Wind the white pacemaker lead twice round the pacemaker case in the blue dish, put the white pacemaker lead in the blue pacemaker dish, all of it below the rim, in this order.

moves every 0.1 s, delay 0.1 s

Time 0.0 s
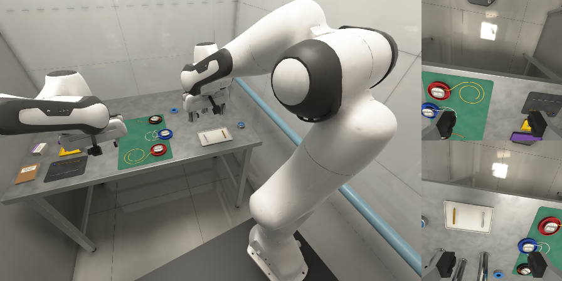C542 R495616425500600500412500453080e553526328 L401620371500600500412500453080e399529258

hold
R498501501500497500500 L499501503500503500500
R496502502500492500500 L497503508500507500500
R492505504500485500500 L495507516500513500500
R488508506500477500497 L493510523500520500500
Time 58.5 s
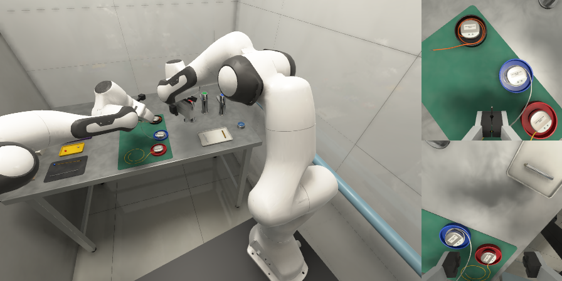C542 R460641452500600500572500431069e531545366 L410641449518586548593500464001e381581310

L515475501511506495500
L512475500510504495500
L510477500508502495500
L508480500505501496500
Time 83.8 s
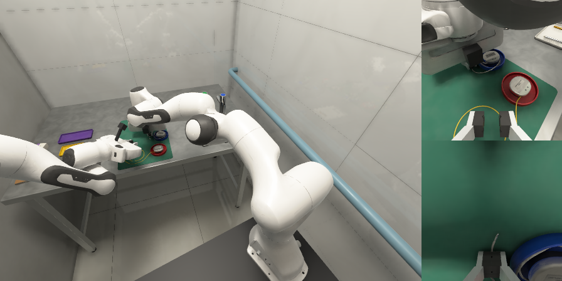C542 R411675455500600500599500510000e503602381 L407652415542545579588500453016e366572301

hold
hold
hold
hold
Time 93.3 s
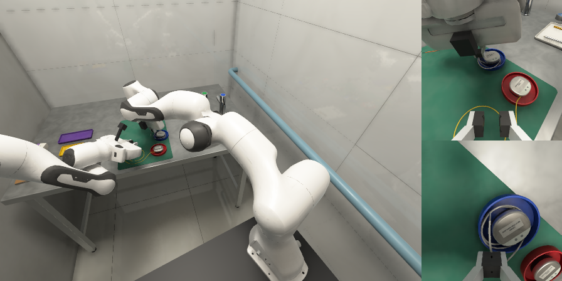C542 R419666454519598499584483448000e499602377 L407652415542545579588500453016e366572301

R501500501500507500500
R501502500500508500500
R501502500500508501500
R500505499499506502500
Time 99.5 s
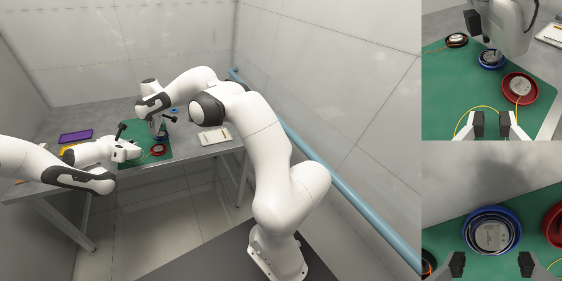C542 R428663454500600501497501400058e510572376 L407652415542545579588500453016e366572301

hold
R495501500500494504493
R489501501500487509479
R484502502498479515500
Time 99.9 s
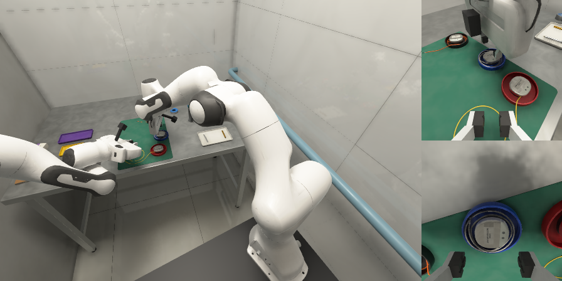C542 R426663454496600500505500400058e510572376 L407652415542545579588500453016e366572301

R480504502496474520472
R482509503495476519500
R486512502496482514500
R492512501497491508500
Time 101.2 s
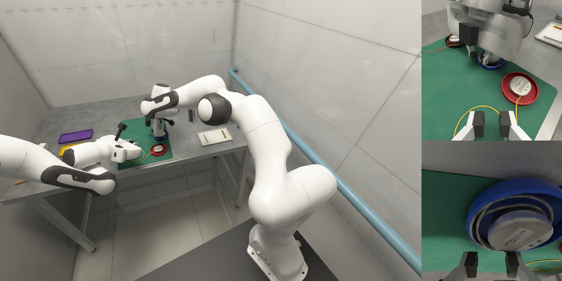C542 R417670455469594485544500410030e515583385 L407652415542545579588500453016e366572301

R500503500
hold
R500502500
R500503500
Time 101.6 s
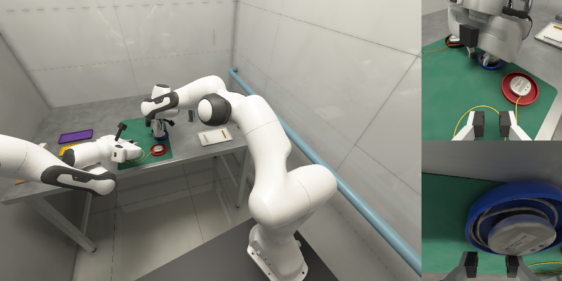C542 R417671455469594485544500410030e515583385 L407652415542545579588500453016e366572301

hold
hold
hold
hold
hold
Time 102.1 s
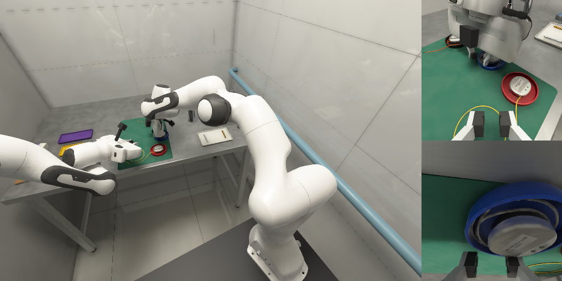C542 R417671455469594485544500410031e515584385 L407652415542545579588500453016e366572301

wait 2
R500496500
R501490500501501498506
R505484500503506494500
R509482498505512488521
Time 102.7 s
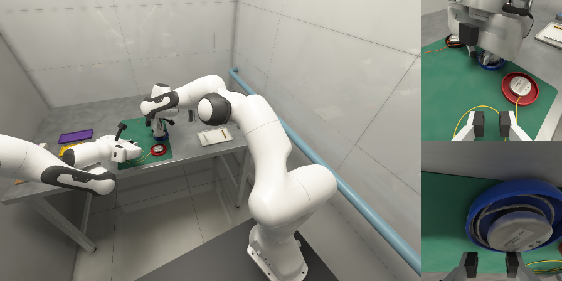C542 R418669455471595487542500409030e515580384 L407652415542545579588500453016e366572301

R516487498505520484500
R521493498504526482515
R521497499502523484500
R514497498501516488500
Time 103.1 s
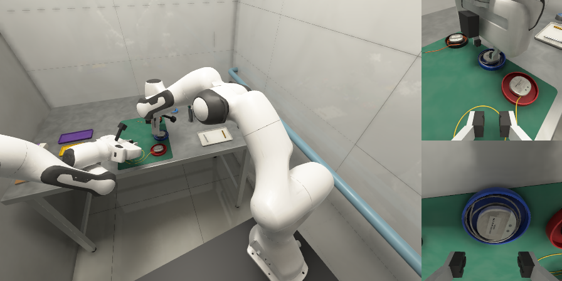C542 R424664454489599498516500401058e512573378 L407652415542545579588500453016e366572301

R508498499501509493500
hold
hold
hold
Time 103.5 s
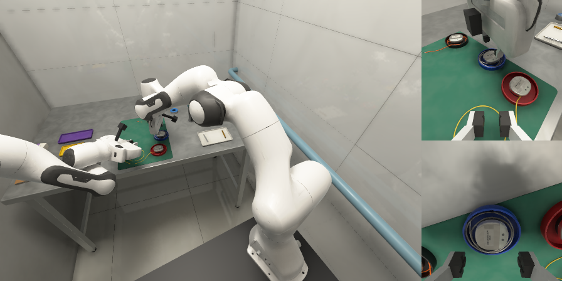C542 R428663454500600501499501400058e510571376 L407652415542545579588500453016e366572301

hold
R500505500
R500510500
R500514500
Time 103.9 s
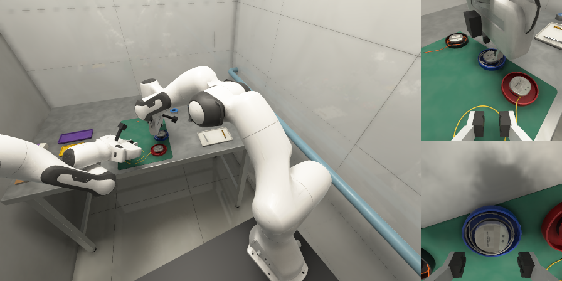C542 R428665454500600501500501400058e510572376 L407652415542545579588500453016e366572301

R500515500
R500513500
R500510500
hold
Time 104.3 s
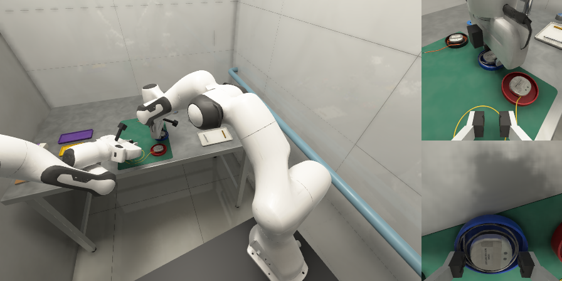C542 R428671454500600500500500400058e509575377 L407652415542545579588500453016e366572301

hold
R500500500500500500482
hold
hold
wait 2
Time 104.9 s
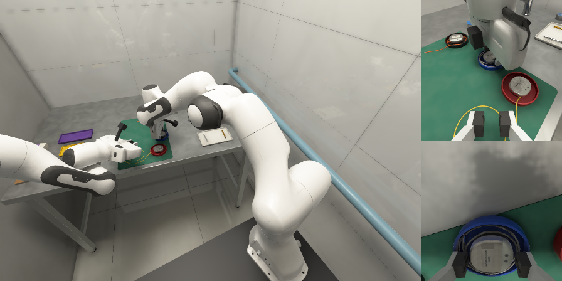C542 R428671454500600500500500400047e509576377 L407652415542545579588500453016e366572301

hold
hold
hold
R500500500500496500490
R500500500500491500500
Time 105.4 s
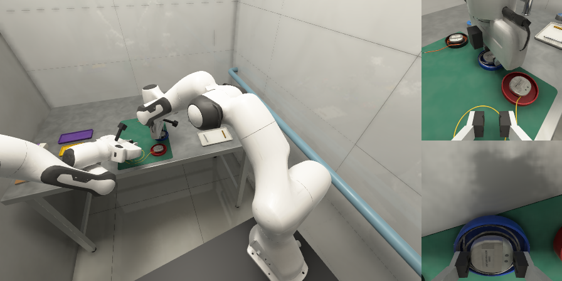C542 R428671454500600500501500400047e509576377 L407652415542545579588500453016e366572301

R500500500500488500500
R500500500500486500500
R500500500500484500500
R500500500500484500500
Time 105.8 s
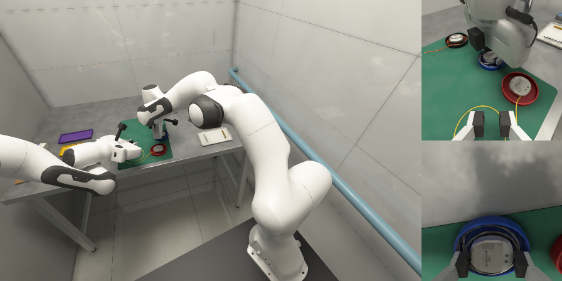C542 R428671454500600501517501402047e509576378 L407652415542545579588500453016e366572301

R500500500500486500500
R500500500499489500500
R500500500499492500500
R500500500500495500500
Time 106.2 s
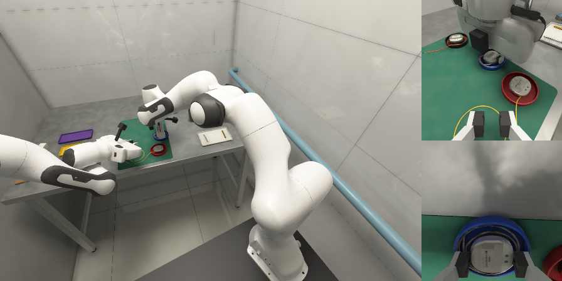C542 R428671454500600500540500408047e510576379 L407652415542545579588500453016e366572301

hold
R500500500500500500510
hold
hold
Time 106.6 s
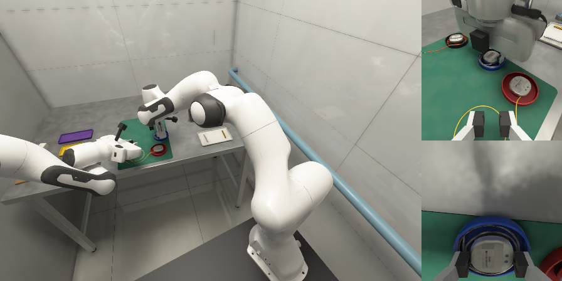C542 R428671454500600500543500410047e510576379 L407652415542545579588500453016e366572301

hold
hold
hold
hold
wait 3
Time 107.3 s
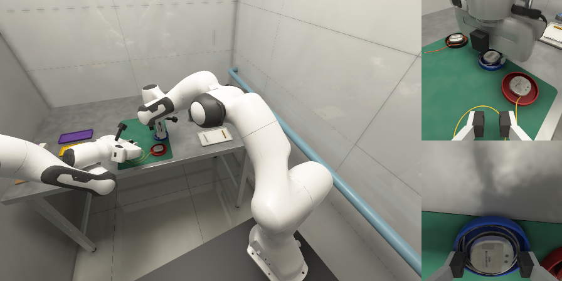C542 R428671454500600500542500409057e510576379 L407652415542545579588500453016e366572301

R500495500500501500500
R500490499500505500494
R497487496498515500500
R493488492495525499487
R491491490494531499500
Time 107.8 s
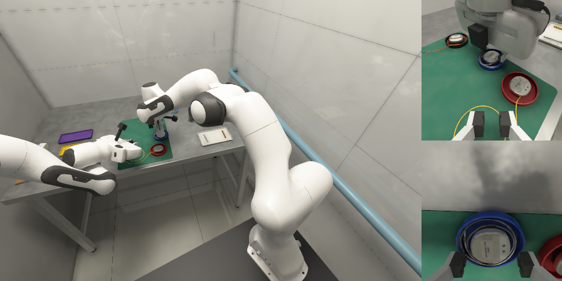C542 R427667452500600498527498404057e510575377 L407652415542545579588500453016e366572301

R490494488493533499486
R491496488493535500500
R491496489493535502489
R491497489492533504500
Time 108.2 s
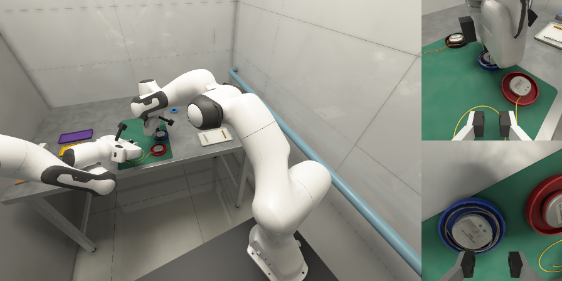C542 R423665448498599489480489403037e508575376 L407652415542546579588500453016e366572301

R493500492491530505484
R497504496490520506500
R500507500491509507500
R501506502494502505500
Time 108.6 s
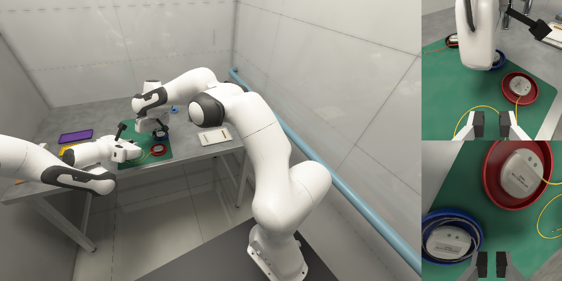C542 R420664444484597479442474423009e510574377 L407652415542545579588500453016e366572301

hold
hold
hold
hold
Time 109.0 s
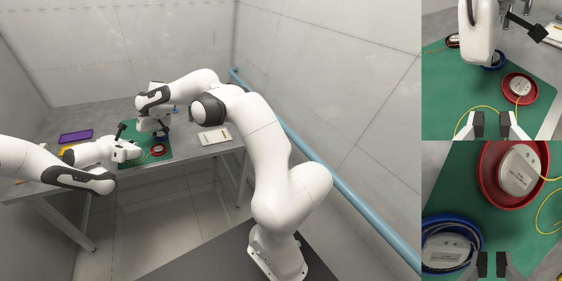C542 R421666445480594474442467425009e511575379 L407652415542545579588500453016e366572301

hold
R500504500
R500507499499500501500
R500508499
R500506500
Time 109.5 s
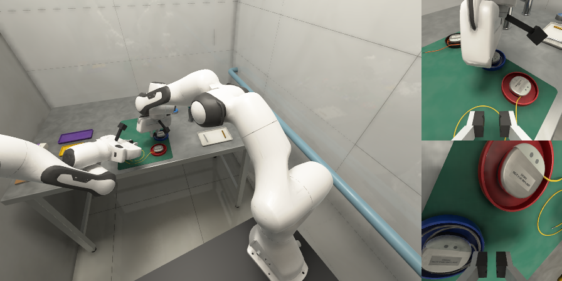C542 R421667444479594474442466426009e511576379 L407652415542545579588500453016e366572301

R500505500
R500505500
R500504500
R500503500
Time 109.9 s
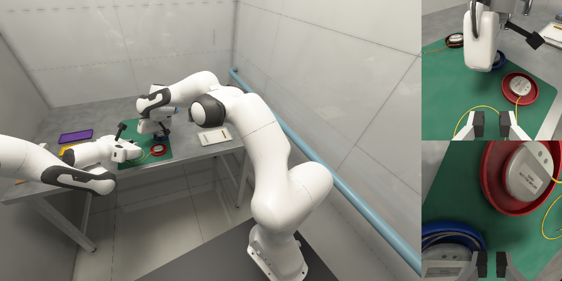C542 R421670444479594473442466426009e511577380 L407652415542545579588500453016e366572301

R500503500
hold
hold
hold
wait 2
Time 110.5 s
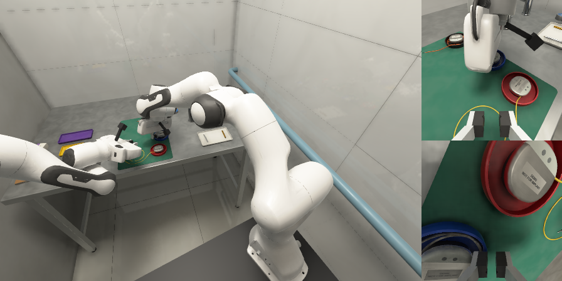C542 R421670445479594474442466426009e511577380 L407652415542545579588500453016e366572301

hold
hold
R499502499
hold
R499503499
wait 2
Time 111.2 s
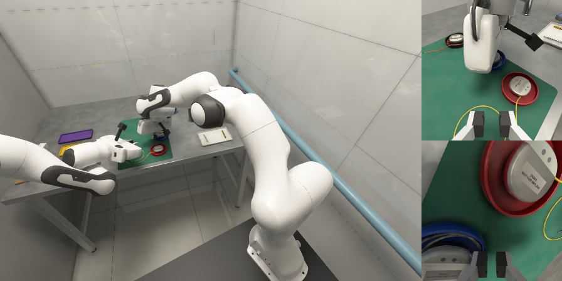C542 R420670444479594474442466426009e510578380 L407652415542545579588500453016e366572301

hold
hold
hold
R500499499
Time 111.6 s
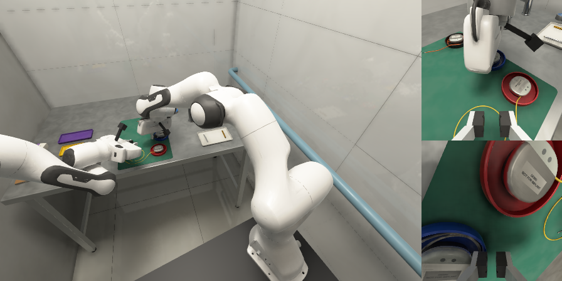C542 R420670444479594474442466426009e510578380 L407652415542545579588500453016e366572301

R500496499
R499491499501500499500
R500486501503500497509
R501480507507500494500
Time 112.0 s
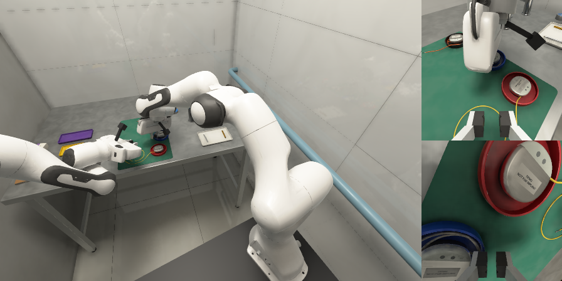C542 R420669444480594474442467425009e511576379 L407652415542545579588500453016e366572301

R503478515511500492520
R504479522511500491500
R506483527510500491513
R506490527509500492500
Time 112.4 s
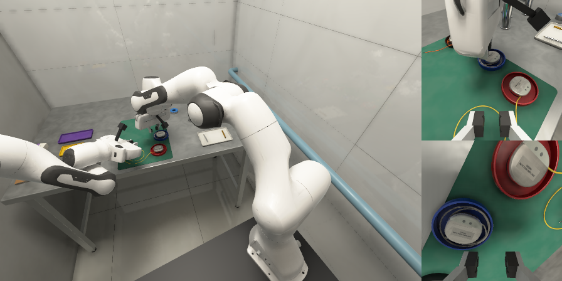C542 R422659452491599489439486422036e508575376 L407652415542545579588500453016e366572301

R504494522507500494503
R502497516505500496500
R503499510504500497500
R501499504
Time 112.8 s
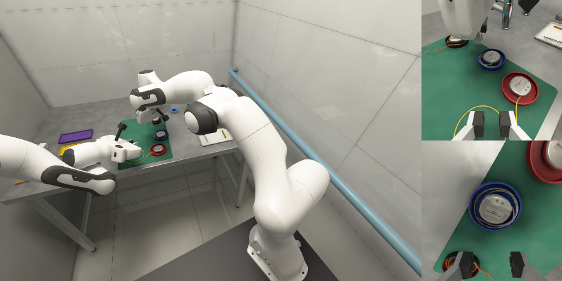C542 R423656460499600498438498421040e506579376 L407652415542545579588500453016e366572301

hold
hold
hold
R498502496498503502470
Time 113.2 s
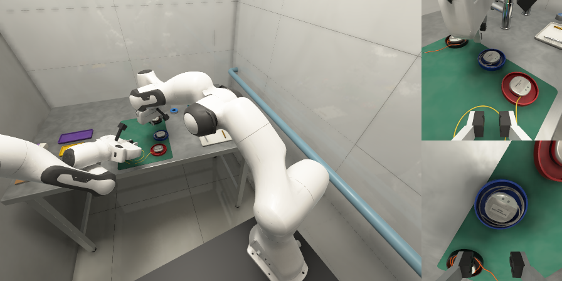C542 R424656461500600500439500421040e505580376 L407652415542545579588500453016e366572301

R496504490495507504500
R493508483493511507500
R490510478491515510500
R490513476490517512500
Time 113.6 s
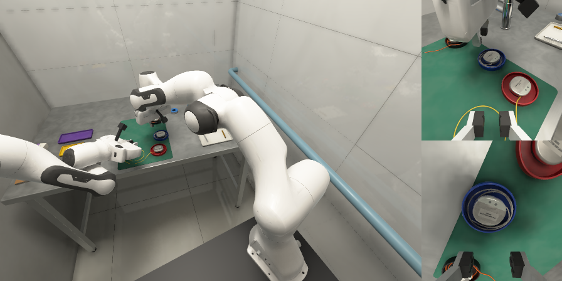C542 R422658457494600494431491428040e506578376 L407652415542545579588500453016e366572301

R491514478490516513500
R493518485491513513500
R495520494494509511500
R499517500497504506500
